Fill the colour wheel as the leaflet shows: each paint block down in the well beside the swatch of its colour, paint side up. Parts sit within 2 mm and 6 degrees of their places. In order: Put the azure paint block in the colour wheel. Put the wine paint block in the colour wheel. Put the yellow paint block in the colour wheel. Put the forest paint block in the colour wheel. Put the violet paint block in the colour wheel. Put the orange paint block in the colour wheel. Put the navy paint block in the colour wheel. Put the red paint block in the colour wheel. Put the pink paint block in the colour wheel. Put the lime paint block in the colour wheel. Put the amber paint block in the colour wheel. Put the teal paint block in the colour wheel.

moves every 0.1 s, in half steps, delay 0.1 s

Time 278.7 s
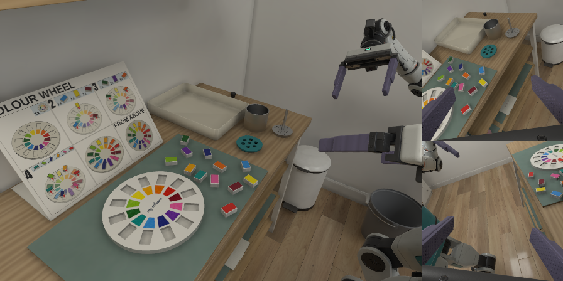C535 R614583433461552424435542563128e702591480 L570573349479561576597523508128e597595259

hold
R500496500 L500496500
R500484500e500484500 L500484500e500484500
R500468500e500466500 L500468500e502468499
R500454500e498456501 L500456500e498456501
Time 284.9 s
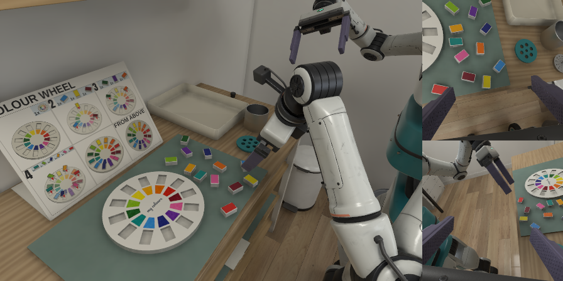C535 R578559443473552419426542552128e658566503 L535598383490586550554462575128e565589297

L510542537485484496500e473502535
L511540533486486498500e473498535
L511538531486486502500e475496532
L508534527486486504500e475494532
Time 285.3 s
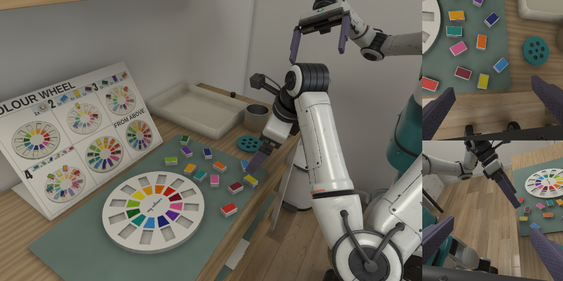C535 R578559443473552419426542552128e658566504 L537607391487591538543470585128e558589305

L506530525489488506500e477492532
L505528521489488508500e478492530
L503526518489488510500e478490530
L500524514490488512500e478488528
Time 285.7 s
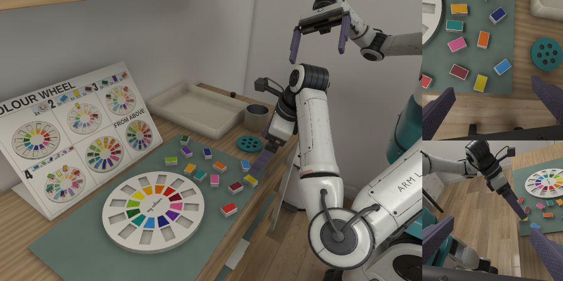C535 R578559443473552419426542552128e658566503 L539615397480594527535481592128e553587313

L500520512492488513500e480486525
L498516511494490515500e481486523
L497514509494490515500e483486521
L495512507496492515500e485486521
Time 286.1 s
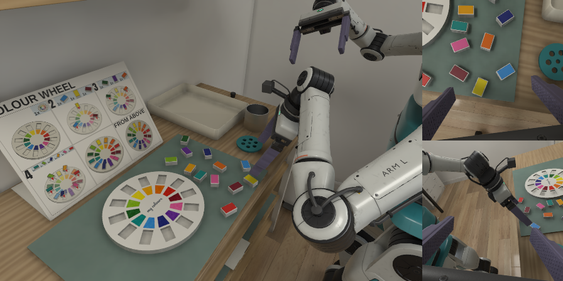C535 R578559443473552419426542552128e658566504 L538619400467593518528491596128e548584319

L493510505496492515500e485486519
L492508503496492513500e485486519
L492506503498494512500e488486516
L494506503500496512500e490488512
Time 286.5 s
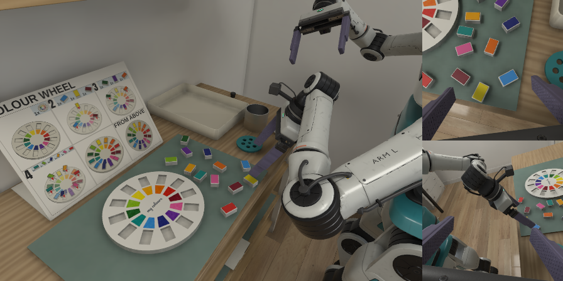C535 R578559443473552419426542552128e658566503 L537621401456589513522497598128e545581324

L494504503500496510500
L494502501500496510500e493492509
L496502501499498508500
L496500501499498506500e493490505
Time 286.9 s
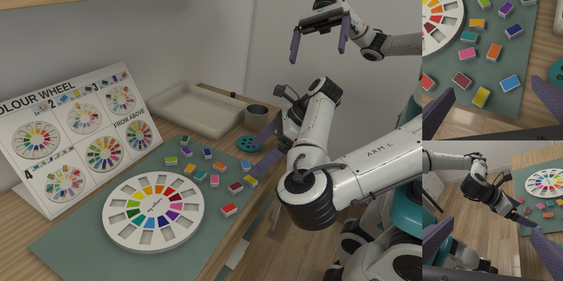C535 R578559443473552419426542552128e658566504 L535623402448585510518499598128e543579326

L496500501501498504500e495492505
Le496496501
L500500500500500502500
L500500500
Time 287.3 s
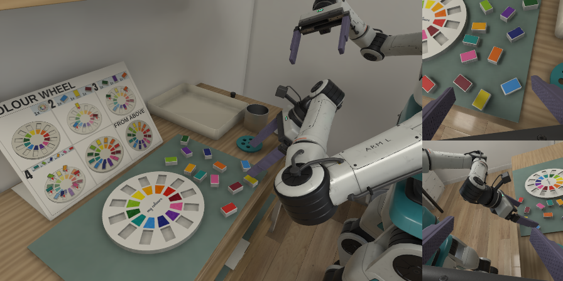C535 R578559443473552419426542552128e658566504 L535623402445583510517500598128e542578327

hold
hold
L499506504500494498460
L496510513500488498460e496498527
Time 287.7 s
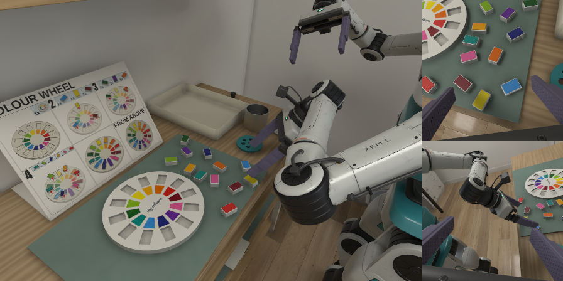C535 R578559443473552419426542552128e658566504 L535623402444583509517500599128e542578327

L493514521500482500460e493494544
L490516526500478500500e494494554
L490518526500474500500e495492556
L490516526500476500460e496490553
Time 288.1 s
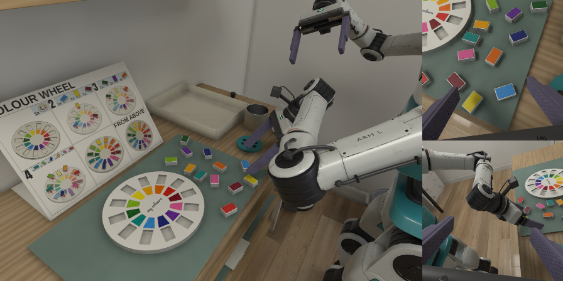C535 R578559443473552419426542552128e658566504 L533626407444583501501500600103e541578336

L491514522500480500460e498492541
L494510515500486500472e500494528
Le500498514
L500500502502498500500
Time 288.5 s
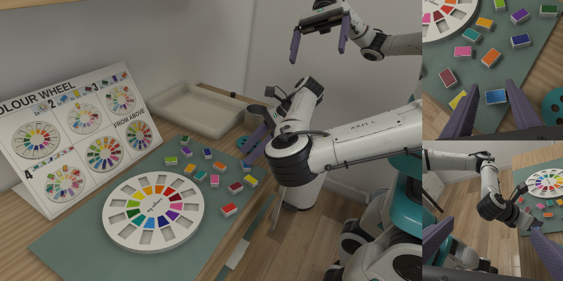C535 R578559443473552419426542552128e658566504 L531629411444583493488501599045e540576346

hold
L500500500
L500504500
L500518500e498494502
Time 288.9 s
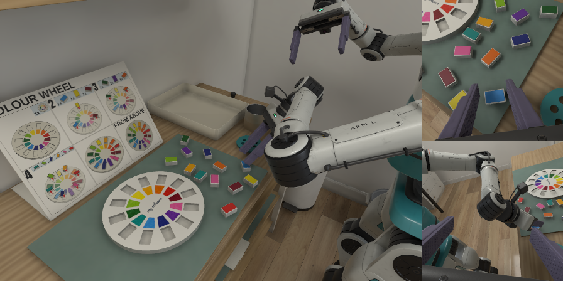C535 R578559443473552419426542552128e658566504 L531629411444583493487500599045e540576346

L502530500e497490507
L502532502500498500500e497492507
L502526502e499496506
L500514500e498496502
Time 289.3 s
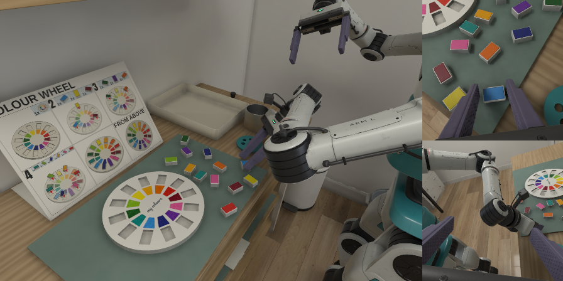C535 R578559443473552419426542552128e658566503 L532635411444583492486500599045e540575347

hold
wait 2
L500500500500500500460
L500500500500500500460
L500500500500500500460
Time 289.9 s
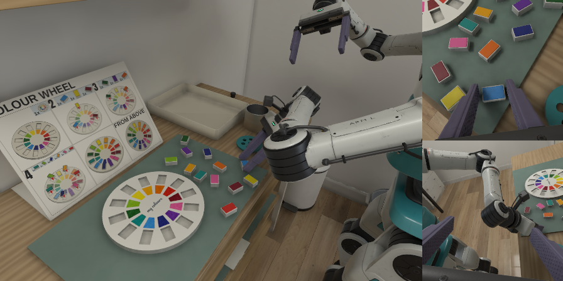C535 R578559443473552419426542552128e658566503 L531636411444583492486500599045e540574347

hold
L500500500500500500462
hold
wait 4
L500480500e490482504
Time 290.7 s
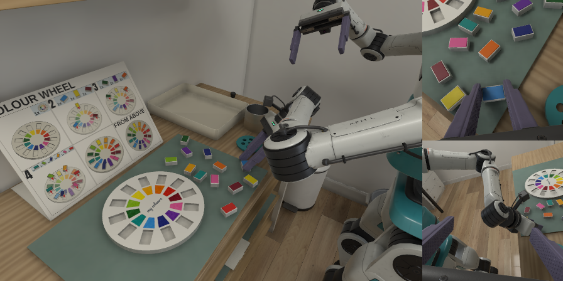C535 R578559443473552419426542552128e658566503 L531636411444583492486500599037e540574347

L500462498e483462507
L493458491e480454499
L483462482498502500500e477450485
L466470467500504500500e476442463
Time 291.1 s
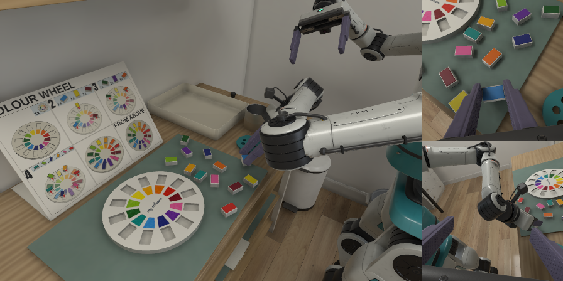C535 R578559443473552419426542552128e658566504 L530629410444582493487500599037e537568347

L452478451500504500500e480448436
L440488439500504498500e489464417
L432496432500504498500e497472407
L430500430500504500500e505476406
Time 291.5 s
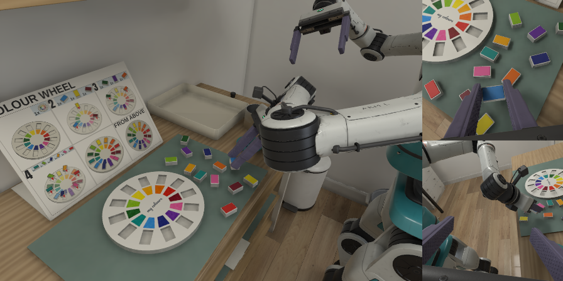C535 R578559443473552419426542552128e658566504 L519625398444583494490500600037e533557334

L430500430500506502500e512474409
L432500430
L432500430500504500500
L430500430500506500500
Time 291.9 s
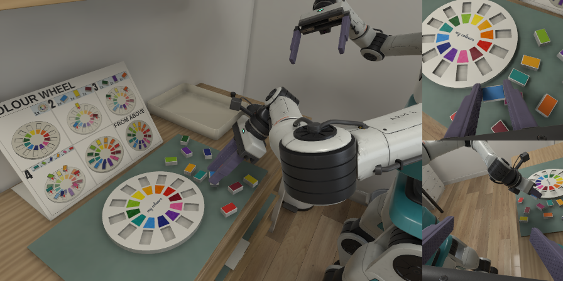C535 R578559443473552419426542552128e658566504 L503625382444583497494500600037e535551314

L430500430500506500500
L432500430500506500500
L432498430
L430498430500504502500
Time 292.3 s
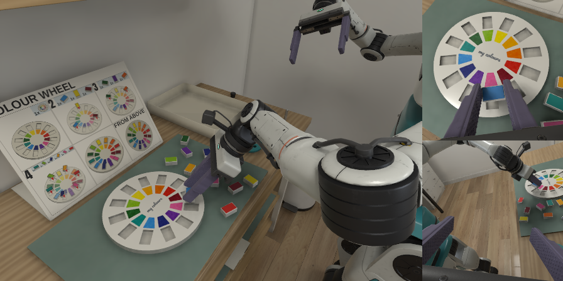C535 R578559443473552419426542552128e658566503 L488625366444583499498500600037e541548299

L430500430500506502500
L432504430500506500500
L434510431500504500500
L447516444500504502500
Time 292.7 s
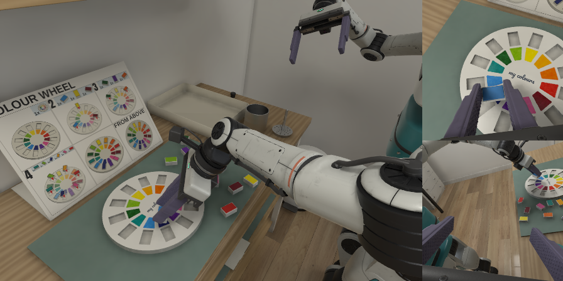C535 R578559443473552419426542552128e658566503 L473625351444583501502500600037e547545290

L461518462
L481510481
L495502495498500500500
hold
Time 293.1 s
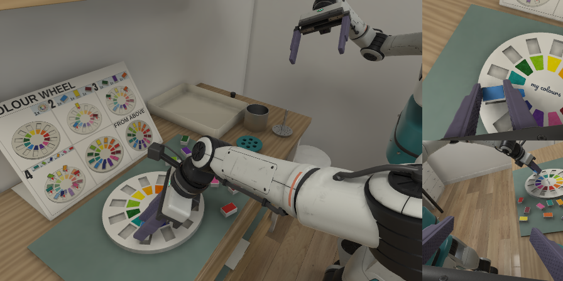C535 R578559443473552419426542552128e658566504 L466628344444582502504500600037e548545288

hold
L502514502
L503524504
L502522502
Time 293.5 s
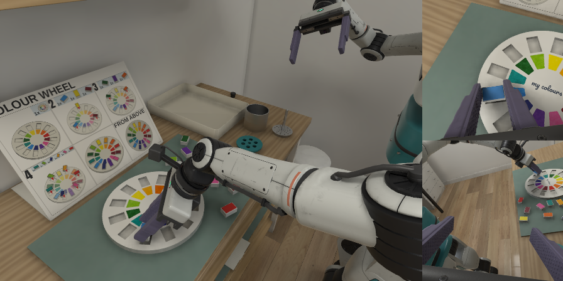C535 R578559443473552419426542552128e658566504 L466630344444583502504501600037e548546289

L500516500
L500514500
L500514500
hold
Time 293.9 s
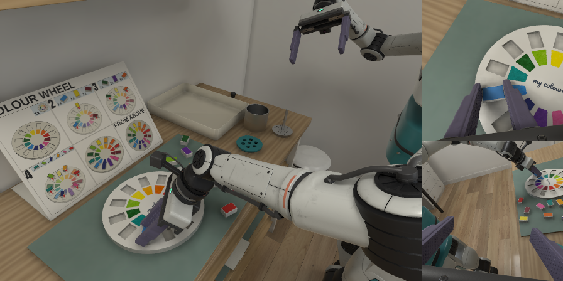C535 R578559443473552419426542552128e658566504 L466634344444583502504500600037e547547290

L500502500
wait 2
L500502500500500498510
L500502500500500498508
L500502500500500500500
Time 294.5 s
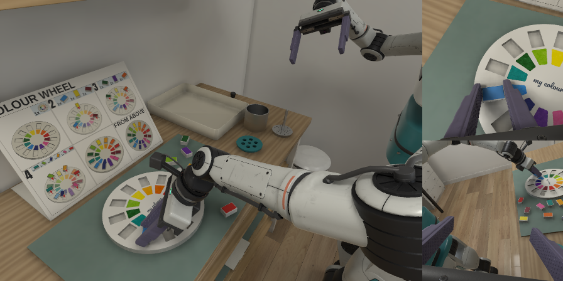C535 R578559443473552419426542552128e658566503 L466634344444583502504500600037e547547290

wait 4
L500500500
hold
hold
L500486500
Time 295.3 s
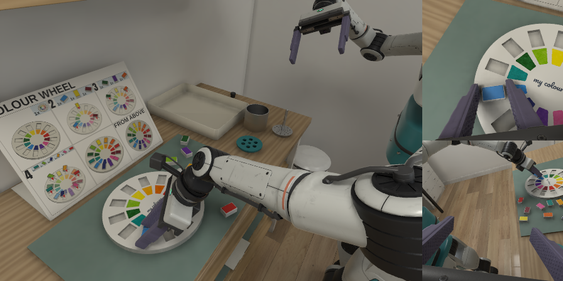C535 R578559443473552419426542552128e658566504 L466635344444583502504500600045e547547290

L502472500
L509466507500504500500
L519470515500510500500
L535478529500518500500
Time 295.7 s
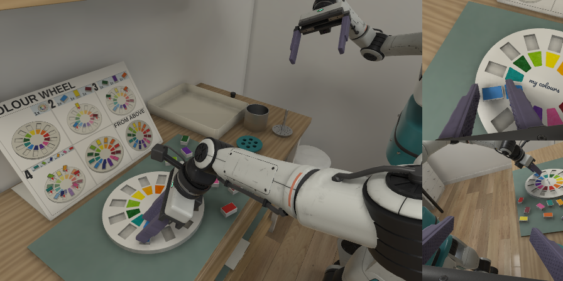C535 R578559443473552419426542552128e658566503 L467629345444583503506500600045e548546288

L554484544500526498500
L565490554500532498500
L572498559500534500500
L576502561500536500500
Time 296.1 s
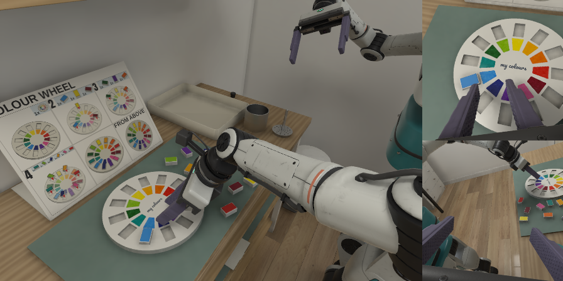C535 R578559443473552419426542552128e658566503 L480626355446583515527500596045e551544285

L577502563500536498500
L576500561500536498500
L578500560500536498500
L578502560502536498500
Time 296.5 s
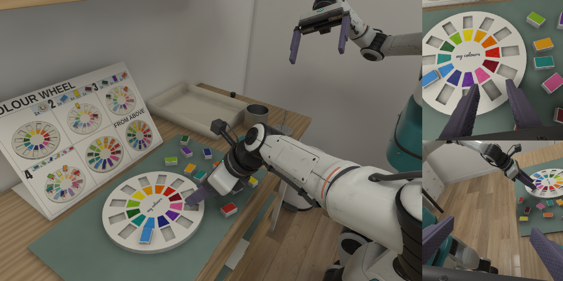C535 R578559443473552419426542552128e658566503 L497626369452583528552501585045e552544283

L578502560502538498500e493498505
L578504558500538498500
L574508559500534500500
L562516547500528498500
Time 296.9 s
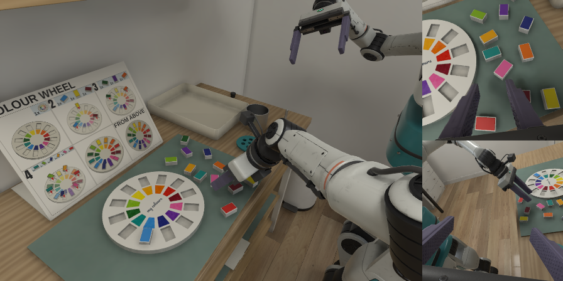C535 R578559443473552419426542552128e658566503 L514626382463583541574500567045e551544285

L543516532500520498500
L523510517500510500500
L509502505500504500500
L502500500
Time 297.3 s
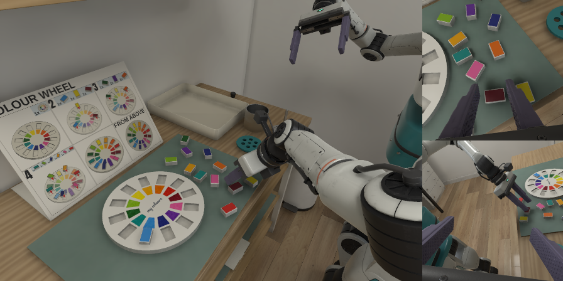C535 R578559443473552419426542552128e658566504 L522629388468584545582501558045e549546288

hold
L498504500
L498516500
L500530500
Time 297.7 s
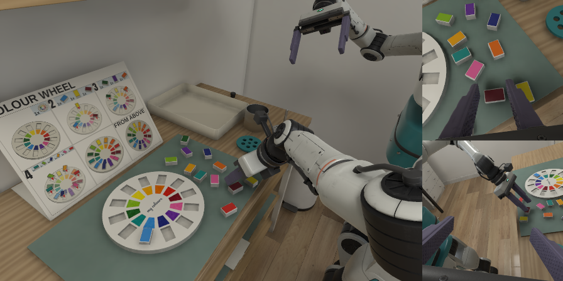C535 R578559443473552419426542552128e658566503 L522630388468584545582500557045e549546288

L500532500
L500526500
L500514500
hold
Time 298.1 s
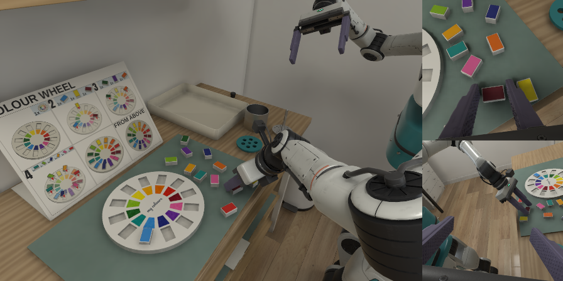C535 R578559443473552419426542552128e658566504 L522636388469584545582500557045e547549290

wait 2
L500498500500500500460
L500500500500500500460
L500500500500500500460
L500500500500500500463
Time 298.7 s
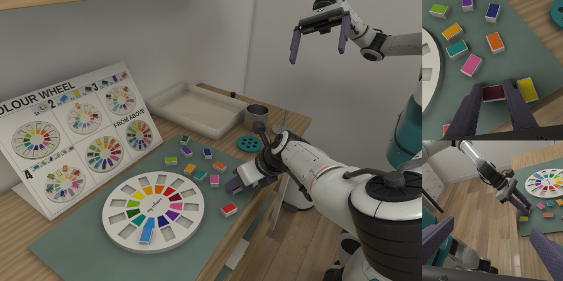C535 R578559443473552419426542552128e658566504 L522636388468584545582500557037e548549290

hold
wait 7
L500480500
L498462500
L491458497
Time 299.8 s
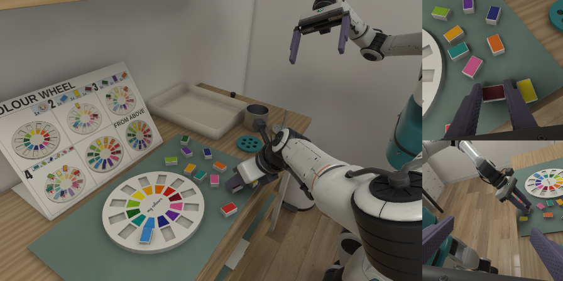C535 R578559443473552419426542552128e658566504 L522633388468584545582500558037e548548289

L479462495500502500500
L458470490500506500500
L439478487500508500500
L424488484500508500500
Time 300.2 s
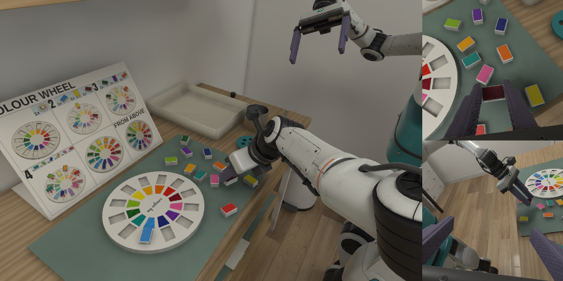C535 R578559443473552419426542552128e658566503 L516626387470584545583500555037e550545286

L418498483500508500500
L416504483500508500500
L420510482500508502500e486500516
L435516484500508502500e486498516
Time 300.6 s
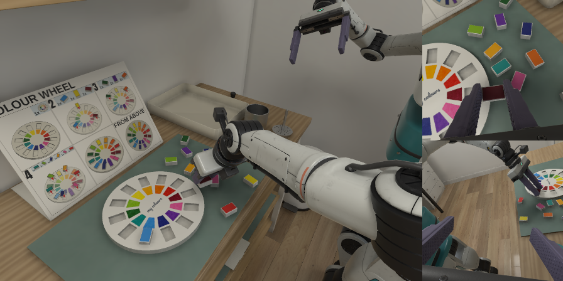C535 R578559443473552419426542552128e658566504 L497625383473584547587500550037e549544287

L452518489
L475512494500502500500
hold
hold
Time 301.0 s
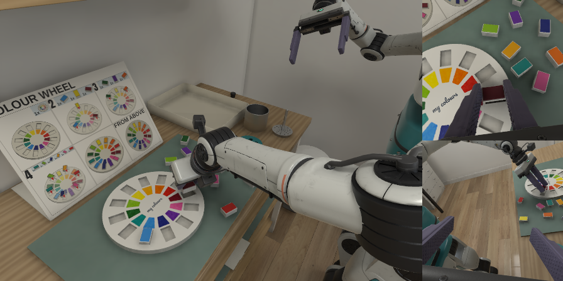C535 R578559443473552419426542552128e658566503 L489628381475584549588500547037e546545291

hold
hold
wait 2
L502500498
hold
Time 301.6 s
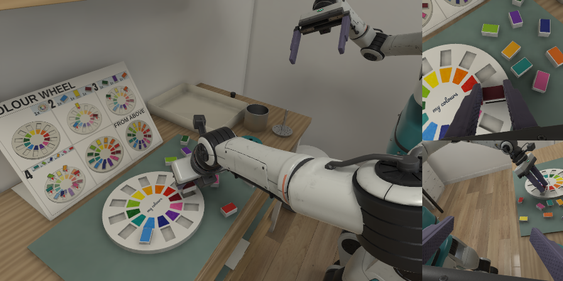C535 R578559443473552419426542552128e658566503 L489628381475584548588500547037e546545291

hold
hold
L500514502
L500524502
L500522500
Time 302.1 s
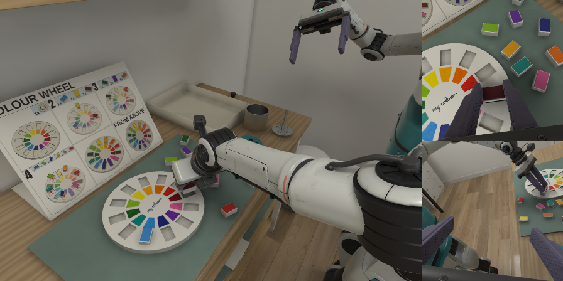C535 R578559443473552419426542552128e658566503 L489629381475584548588500547037e546545291

L500516500
L500514500
L500514500
hold
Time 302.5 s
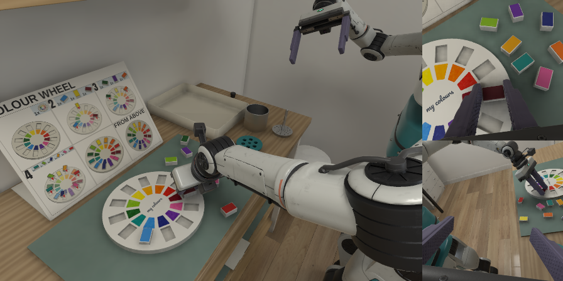C535 R578559443473552419426542552128e658566503 L489634381475584548588500547037e546546292

hold
hold
L502504500500500500510
L502504500500500500508
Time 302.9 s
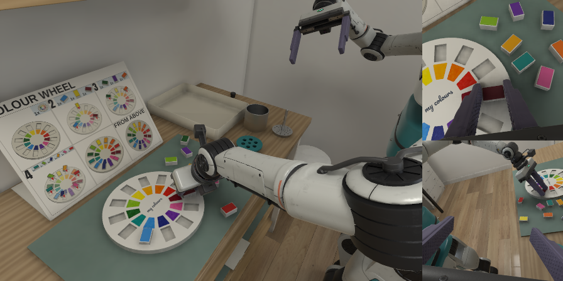C535 R578559443473552419426542552128e658566503 L489634381474584549588500547037e545547292

hold
hold
hold
hold
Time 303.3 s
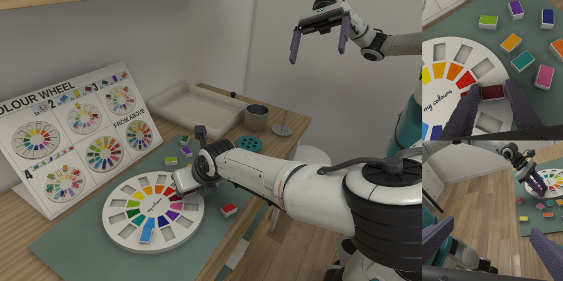C535 R578559443473552419426542552128e658566503 L489635381474584548588500547045e545547292

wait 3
L500484500
L500470500
L509468503
L521472507498496498500
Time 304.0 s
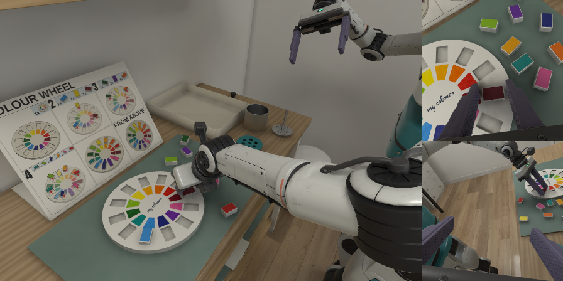C535 R578559443473552419426542552128e658566503 L489632381474584549588500547045e546546291

L541476514498492500500
L562482523500490500500
L579492526500488498500
L585500527498486498500
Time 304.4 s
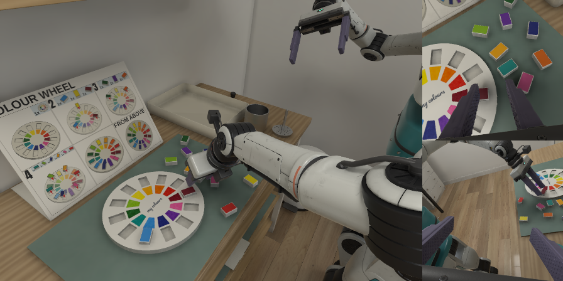C535 R578559443473552419426542552128e658566503 L498626384472584547586500551045e548544289

L588502529498484498500
L588502531497484496500
L588504531499486496500e480514529
L584508529500486498500e476518538
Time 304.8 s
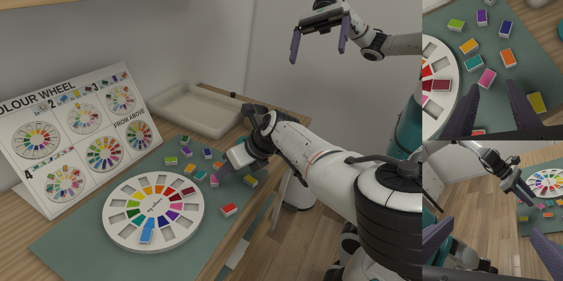C535 R578559443473552419426542552128e658566503 L518626390468585541579500561045e546546291

L569514524498488498500e476522538
L549516516500492498500e483520535
L526510508500496498500
L508504501
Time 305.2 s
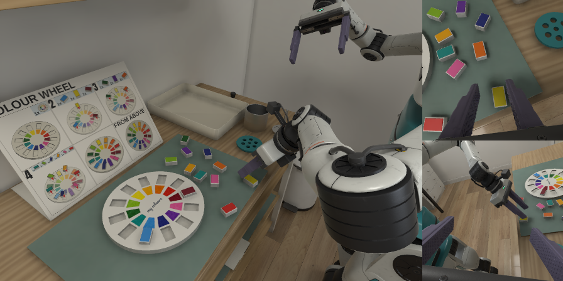C535 R578559443473552419426542552128e658566504 L533629395465586538574500567045e542551299

hold
L500500500500500500500
hold
L500502500500500500488
L500518500500498500500
L502532500
